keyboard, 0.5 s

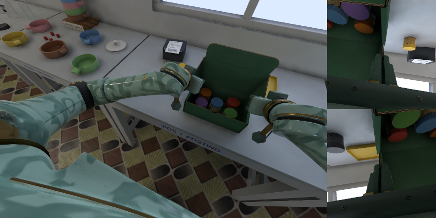R 327 367 294, 26 59 76, -96 4 29, 3. L 114 366 397, 45 60 66, -81 -3 58, 3. Base. Camera 499, 0 82 57, 100 0 0

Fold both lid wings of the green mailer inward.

R> a16 f20 s5 i15 e13 l2 L> d5 f20 s16 i11 q13 l10
